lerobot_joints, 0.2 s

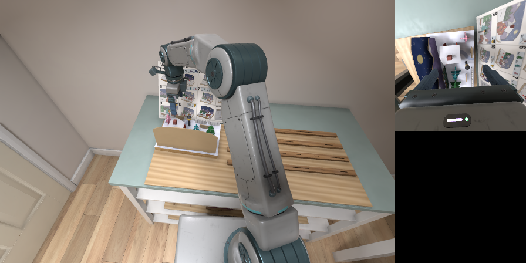R joints -18 42 14 75 -10 64 130, 608 273 1008, 1 0 -100, 99 -11 1, 110. Torso joints 535. Base. Camera 1 154 1542, 64 3 -77, 5 -100 0
{"j1.pos": -18.3, "j2.pos": 41.6, "j3.pos": 13.9, "j4.pos": 74.5, "j5.pos": -10.5, "j6.pos": 64.5, "j7.pos": 129.6, "grip.pos": 100, "t1.pos": 535.0, "forward.pos": 0.0, "left.pos": 0.0, "turn_left.pos": 0.0}

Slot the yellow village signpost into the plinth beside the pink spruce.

{"j1.pos": -18.1, "j2.pos": 34.2, "j3.pos": 14.5, "j4.pos": 82.8, "j5.pos": -9.3, "j6.pos": 63.7, "j7.pos": 130.7, "grip.pos": 100, "t1.pos": 535.7, "forward.pos": 0.0, "left.pos": 0.0, "turn_left.pos": 0.0}
